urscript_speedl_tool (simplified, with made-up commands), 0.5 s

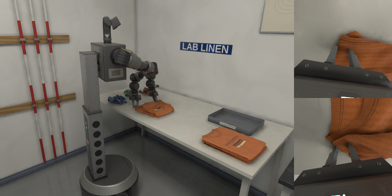R -105 718 1835, 6 100 -6, 88 -8 -46, 35. L 96 717 2019, 28 94 21, 51 4 -86, 35. Base. Camera 736, 0 32 95, 100 -1 0

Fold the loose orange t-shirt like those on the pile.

right: speedl(in_tool([0.000, 0.000, 0.006, -0.01, 0.00, 0.00]), a=5)
right: rq_move(174)
left: speedl(in_tool([0.000, 0.000, 0.002, 0.00, 0.00, 0.00]), a=5)
left: rq_move(175)
set_base([0.000, 0.000, 0.000])
